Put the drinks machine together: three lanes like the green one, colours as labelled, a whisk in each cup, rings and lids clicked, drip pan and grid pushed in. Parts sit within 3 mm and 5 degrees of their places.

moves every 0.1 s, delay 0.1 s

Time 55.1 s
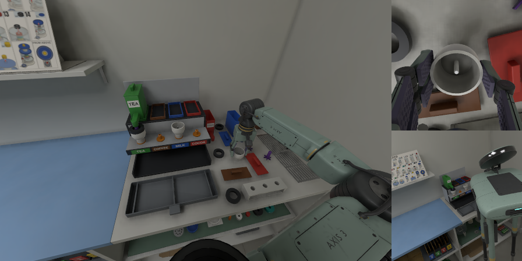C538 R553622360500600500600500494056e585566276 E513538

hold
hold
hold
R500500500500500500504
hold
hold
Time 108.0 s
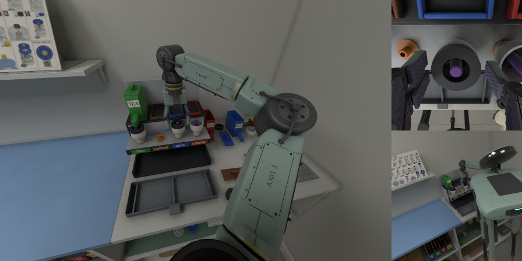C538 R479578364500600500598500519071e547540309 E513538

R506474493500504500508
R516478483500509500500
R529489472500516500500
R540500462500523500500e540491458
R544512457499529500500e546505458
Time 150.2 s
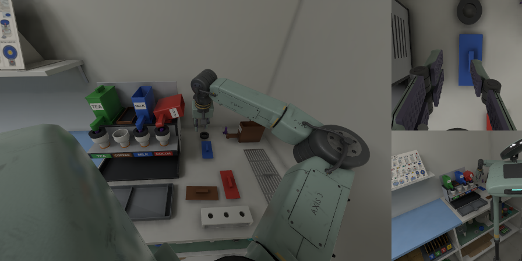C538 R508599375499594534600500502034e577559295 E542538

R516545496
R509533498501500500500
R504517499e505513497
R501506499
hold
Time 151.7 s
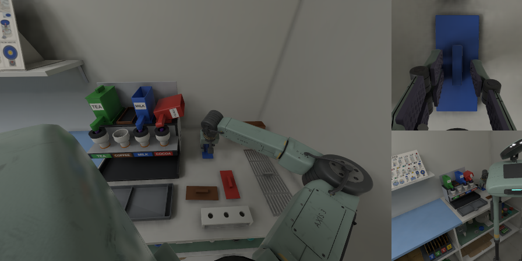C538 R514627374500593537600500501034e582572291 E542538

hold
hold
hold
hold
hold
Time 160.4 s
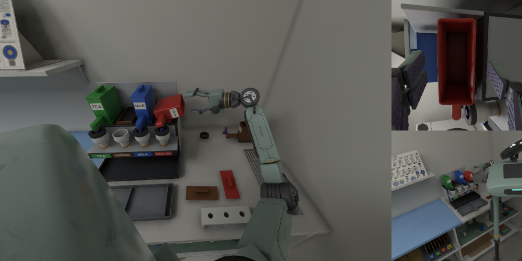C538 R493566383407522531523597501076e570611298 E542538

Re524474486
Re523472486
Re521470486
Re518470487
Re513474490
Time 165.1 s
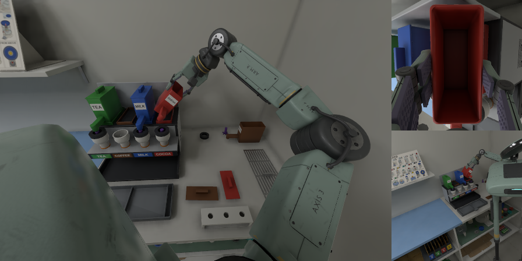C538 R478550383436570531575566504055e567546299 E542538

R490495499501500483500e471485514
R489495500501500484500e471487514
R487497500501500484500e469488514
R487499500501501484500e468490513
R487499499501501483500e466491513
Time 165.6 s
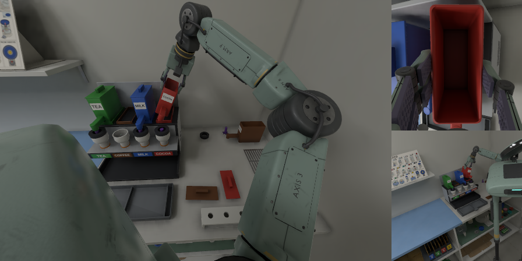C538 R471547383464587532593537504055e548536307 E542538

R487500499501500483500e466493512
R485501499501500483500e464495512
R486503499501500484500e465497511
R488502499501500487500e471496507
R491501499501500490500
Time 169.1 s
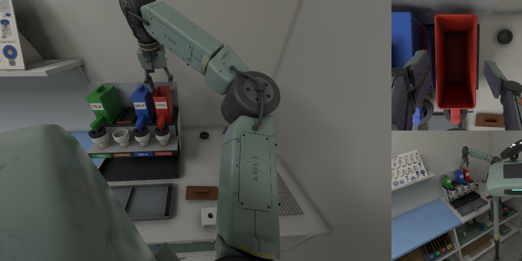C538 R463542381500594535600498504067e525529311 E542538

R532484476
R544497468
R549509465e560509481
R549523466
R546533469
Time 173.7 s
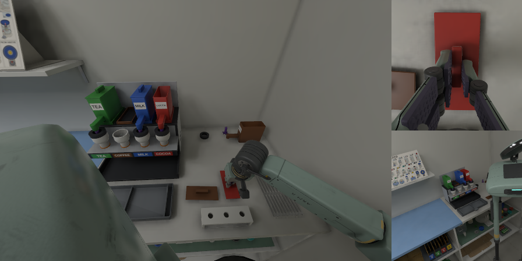C538 R535624323498596528600500505011e599579245 E542538

R480452520
R474450525
R472452527
R472453527
R471453528
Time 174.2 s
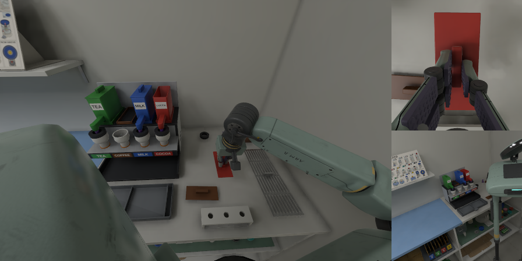C538 R524601333499596527600500505011e595564263 E542538

R471452528
R471453527
R470453528
R470454528
R470455528
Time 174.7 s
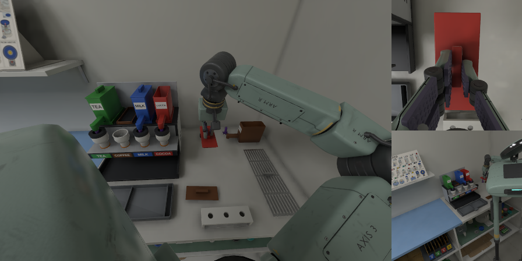C538 R507573350498596527600500505011e576543286 E542538

R469456528
R468456528
R467457528
R464458529502500500500e450488530
R461464530e446494531
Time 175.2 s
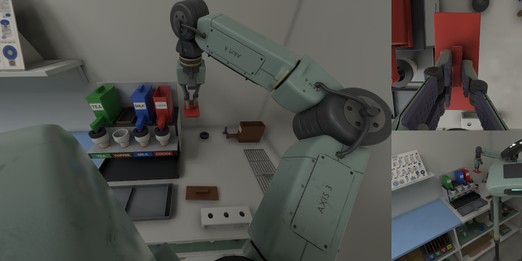C538 R491550365499596527600500505011e553531300 E542538

R455473531
R453481530
R455488527e441497516
R462495522e450502513
R476505515
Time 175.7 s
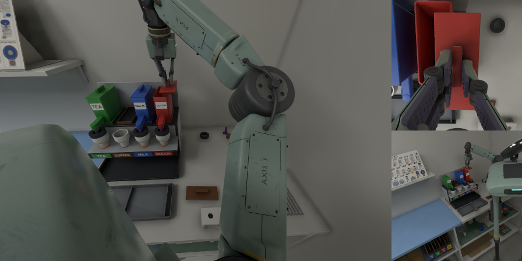C538 R469538378498596527600500505011e526527310 E542538

R489511508
R497510504
hold
hold
hold
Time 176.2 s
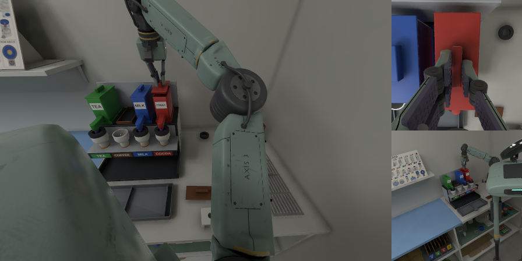C538 R462541382498596528600500505011e519529312 E542538

R500504500
R500508500
R501510500
R501510499
R500510499
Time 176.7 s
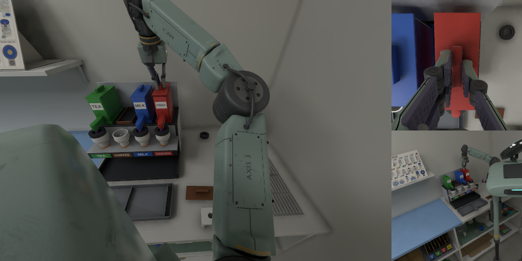C538 R463544382499596528600500505011e522531313 E542538

R500509500
R500510500
R500513500
R500514500
R500513500
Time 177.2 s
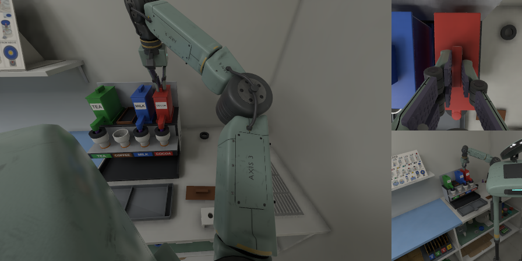C538 R463545383498596529600501505011e523532314 E542538

R500508501
R500503501
R500502500
hold
hold
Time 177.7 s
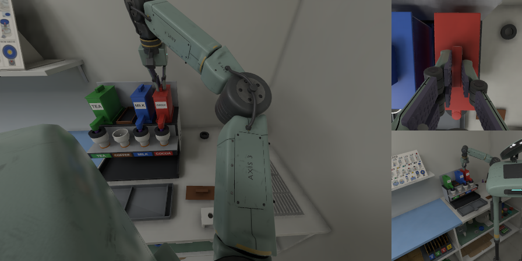C538 R463545382498596529600501505011e523531313 E542538

R500500500500500500500
hold
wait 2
R500500500500500500516
hold
hold
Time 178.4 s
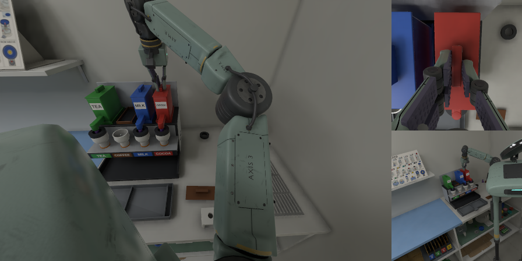C538 R463545382498596529600501505017e523531313 E542538

hold
hold
hold
R500497500
R500486500500500499500
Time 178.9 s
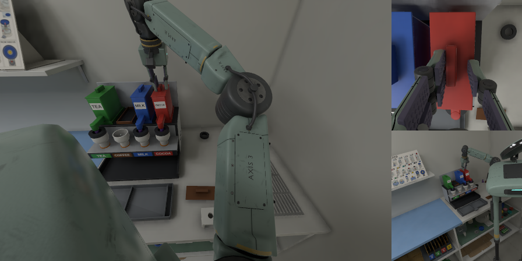C538 R463545382498596528600501505027e523531313 E542538

R504478502500500499507
R516482505
R532494511
R547507516
R553518518
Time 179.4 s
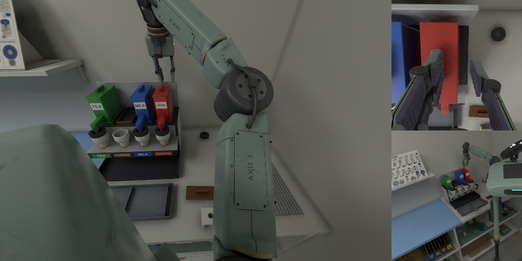C538 R475539386499596528600500505034e525529311 E542538

R553526519
R552533519
R550539518
R548541517
R546542517499501500500
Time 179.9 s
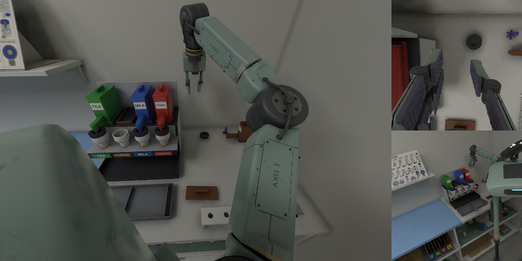C538 R499554395498596528600500505034e542537311 E542538

R545543518498503500500
R544544518497505500500
R543544517496507501500
R543545516496509501500
R542547516495510500500
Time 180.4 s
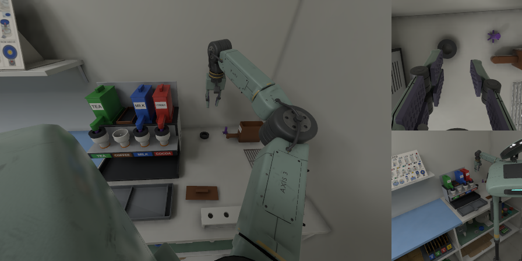C538 R525580405500597523600501495034e554551311 E542538

R539547515495510500500
R539549515495510500500
R536548515496508500500
R531546512497506499500
R520538508499504499500
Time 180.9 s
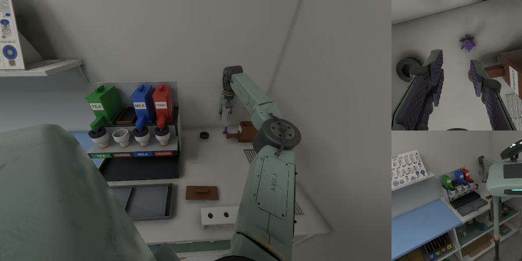C538 R545605412502599514598501479034e553563316 E542538

R509525504500502499500
R503511501
hold
hold
hold
hold
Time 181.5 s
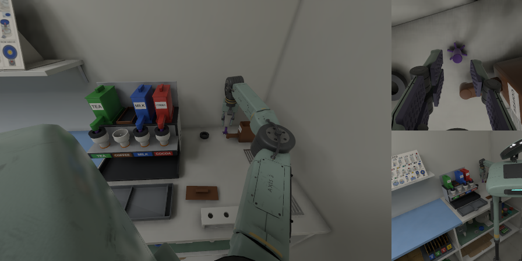C538 R547612413503599513597500477034e553566316 E542538

R500510500
R501521501
R501526500
R500521500
R500512500
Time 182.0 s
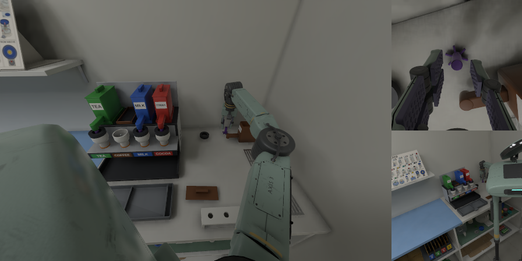C538 R547620413503599513597500478034e555570316 E542538

hold
hold
R500500500500500500475
hold
hold
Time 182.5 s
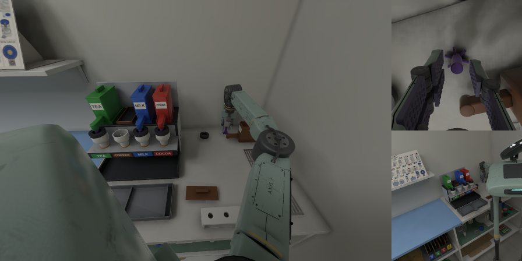C538 R547622413503599514597500478026e555571316 E542538

hold
hold
hold
hold
R500500500500500500494
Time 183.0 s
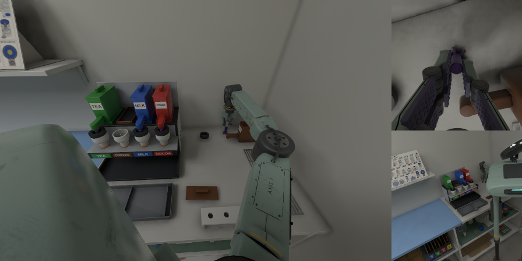C538 R547622413503599514597500478013e555571316 E542538

hold
hold
hold
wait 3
R501500500
hold
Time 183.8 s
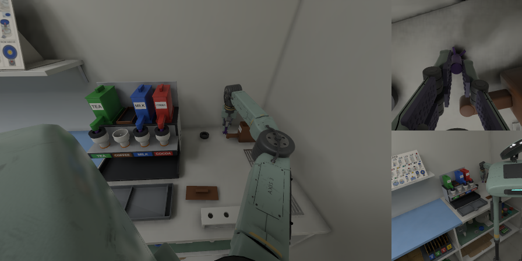C538 R547622413503599514597500478013e555571316 E542538

hold
hold
R498486498
R495471494
R485460483e511484490
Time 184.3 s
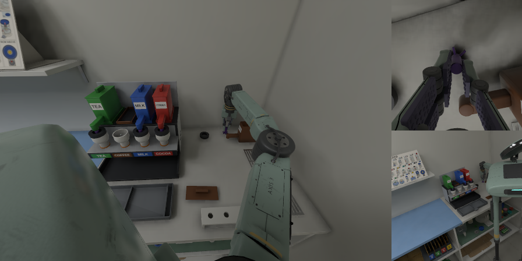C538 R547621413503599513597500478013e555570315 E542538

R475459472
R468463465
R464465460499500501500
R462468457
R462470457
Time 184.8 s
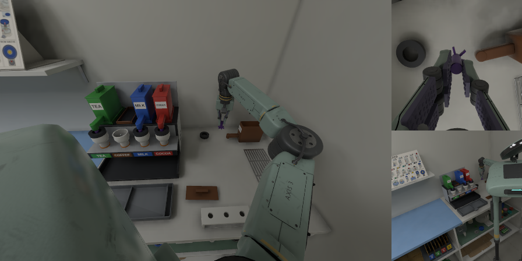C538 R532599397504599515597500477013e565559306 E542538

R461471457499499500500
R460471456499497500500
R460472457499494501500
R461473457498492501500
R460473457498490500500
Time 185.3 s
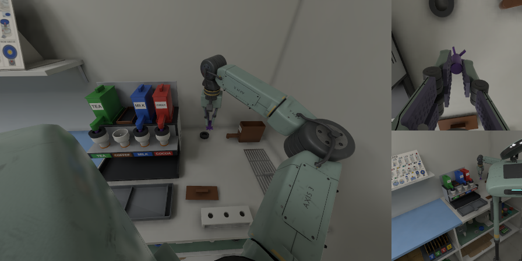C538 R514585376503599515598500482013e568552301 E542538

R459472456499489500500
R459473455499489500500e491487501
R460474456499490500500
R458474458499492500500
R456475460499495500500
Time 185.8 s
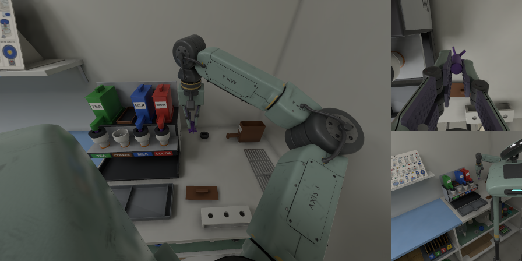C538 R491569351501599515600499501013e562542301 E542538

R451477462
R448480466
R443485476
R440490486
R436497498e444499524
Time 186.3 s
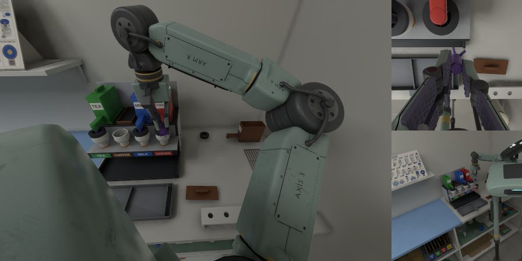C538 R464559335501599514600498504013e542530306 E542538

R435502507e440506525
R438506518
R442506525
R448509528
R456513528
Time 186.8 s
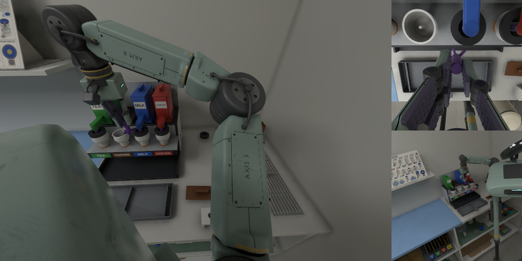C538 R432560342501599513600498504013e511532315 E542538

R471517521
R486518512
R496513505
hold
hold
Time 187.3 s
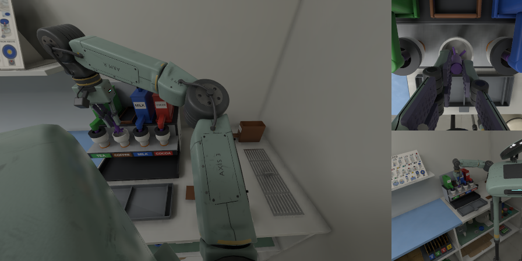C538 R421568349500599514600499504013e504536317 E542538

hold
R500504501
R500508501
R501511501
R501512501
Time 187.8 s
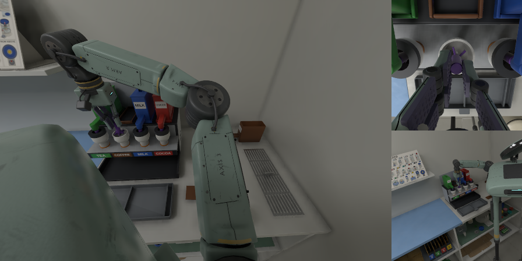C538 R422570349500599514600499504013e504537318 E542538

R500513500
R500513500500500500504
R500513500
R500511500
R500507500
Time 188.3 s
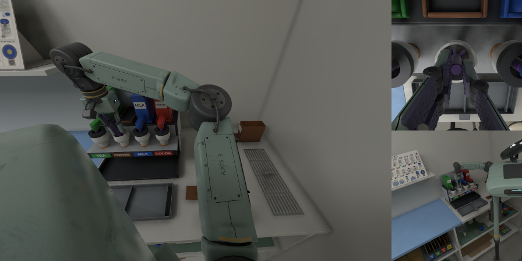C538 R422577349500599514600499504013e506539319 E542538

hold
hold
hold
hold
R500501500500500500516
hold
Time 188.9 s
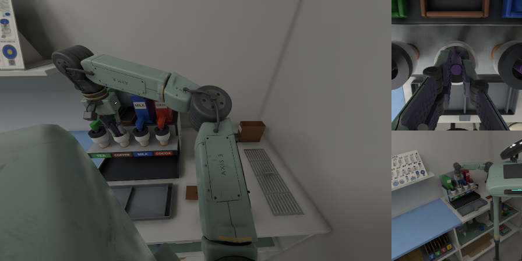C538 R422577349500599514600499504013e506540319 E542538

hold
hold
hold
hold
R500492500
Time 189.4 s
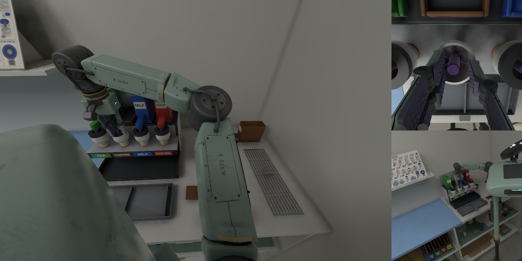C538 R422577349500599514600499504029e506540319 E542538

R500477500
R508465500501500500540
R521460501501500500540
R538464503500500500540
R552475503500500500540
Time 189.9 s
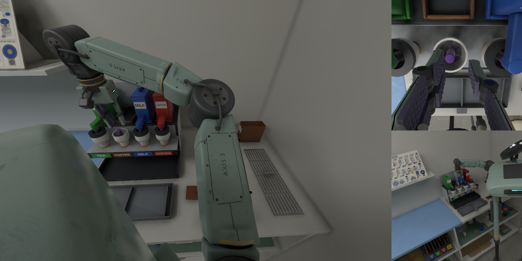C538 R428563350500599515600500504035e511533316 E542538

R560485503500501500540
R564490502499504500500
R565495501498509501500
R565500500497514501500
R564505504497517501500
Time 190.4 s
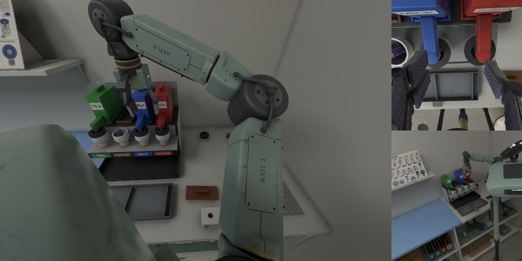C538 R460556351499599514600501495078e539533309 E542538

R563510511497520502500
R558517520497522502500
R551525529496523502500
R542532536496523501500
R534537540497523501500
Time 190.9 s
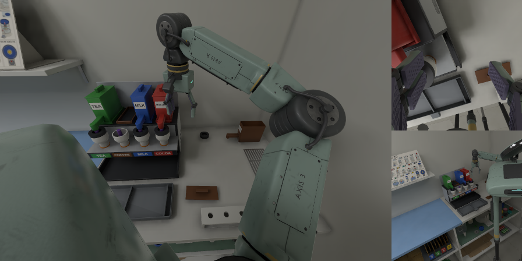C538 R487563358499600509593504463079e555538304 E542538

R527539541497522501500
R523542543497522501500
R520543543498521500500
R518545545498520500500
R517545544499518500500
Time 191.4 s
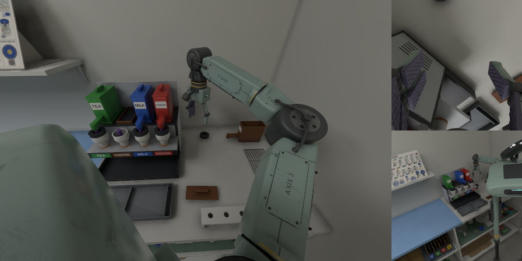C538 R503584380500600502570502429079e555548309 E542538

R515546542499515500500
R514548540500510500500
R512551536501505499500
R509546527
R505537515
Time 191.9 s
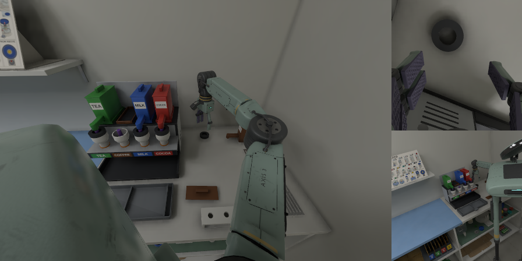C538 R512611402500600499551499414079e544563320 E542538

R501525506
R499511502
hold
hold
hold
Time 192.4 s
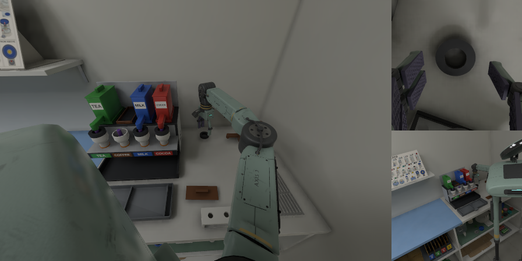C538 R513620405500600500552500414079e544567321 E542538

hold
R499510500
R499520501
R500523501
R500520500
R500511500
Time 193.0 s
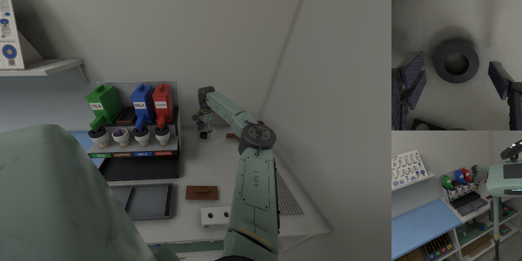C538 R512626405500600500552500414079e545570321 E542538

R500504500
hold
R500500499500500500460
R500500500500500500460
R500500500500500500460
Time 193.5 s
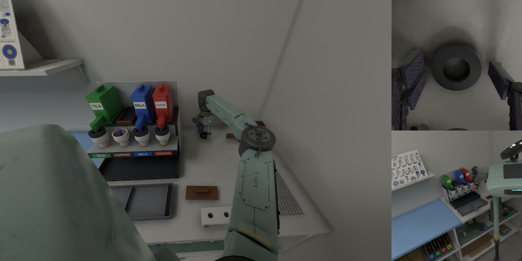C538 R512629405500600500552500414078e545571321 E542538

R500500500500500500460
R500500500500500500460
R500500500500500500460
R500500500500500500490
R500500500500500500490
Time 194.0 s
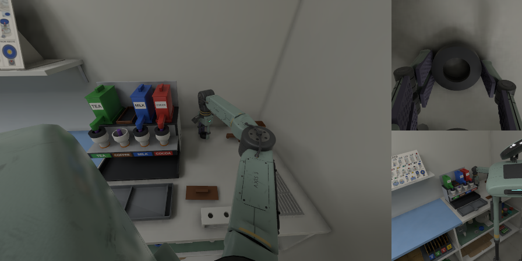C538 R512629405500600500552500414057e545571321 E542538

R500500500500500500490
hold
hold
hold
R499484497500499500500
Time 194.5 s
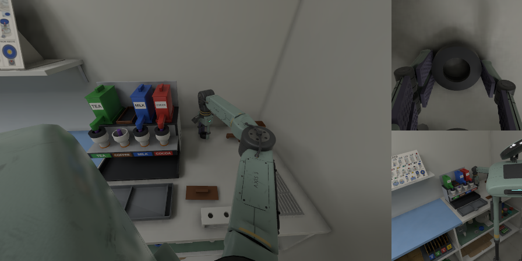C538 R512629405500600500552500414057e545571321 E542538

R497468493500497500500
R494454483500492500500
R490450472499487500500
R487447465499482500500
R486449461499479501500
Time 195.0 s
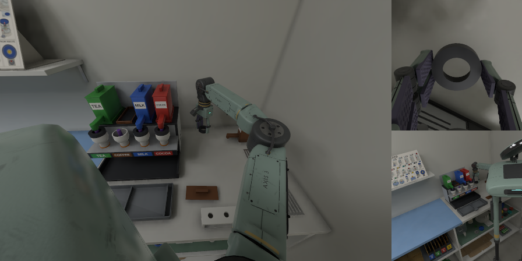C538 R508607395500600501566500425057e551560316 E542538

R485451460499477500500
R485453459499476500500
R483453458499475500500
R482454459499476500500
R479454459499476500500
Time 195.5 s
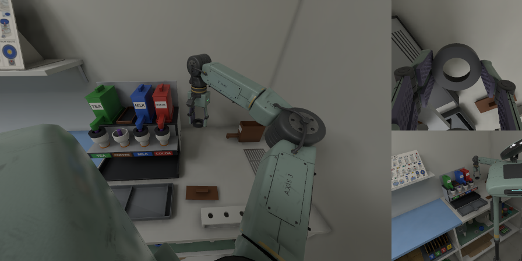C538 R501584375500600501590500456057e557549309 E542538

R476455459499476500500
R470457460499477500500
R464461462499478501500
R455469468499482501500
R446476473500486500500
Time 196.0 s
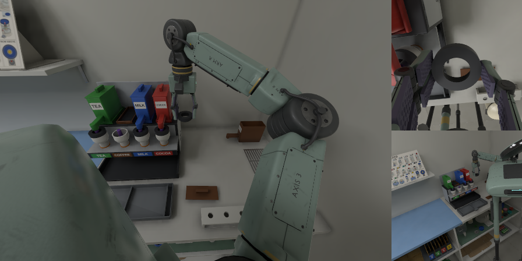C538 R483561353499600501600501498057e551538306 E542538

R440484481500492500500
R438490486
R435496493
R435501498
R436508503
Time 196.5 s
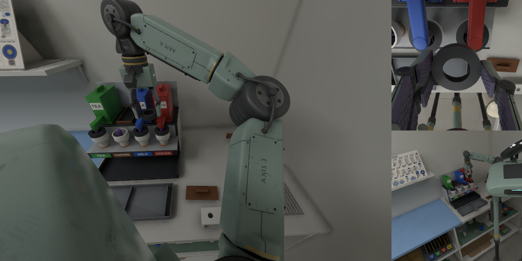C538 R450556347500600500600500505057e525532313 E542538

R439514505
R443522506
R450527506
R466528505
R484525503
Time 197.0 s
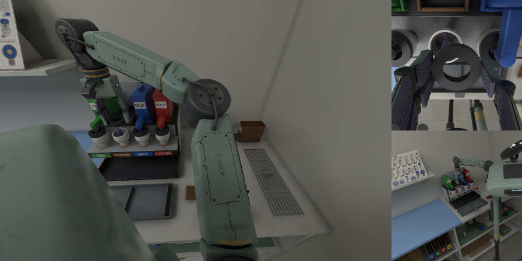C538 R424566349500600500600500505057e504536317 E542538

R496515502
R500506502
hold
hold
R500504501
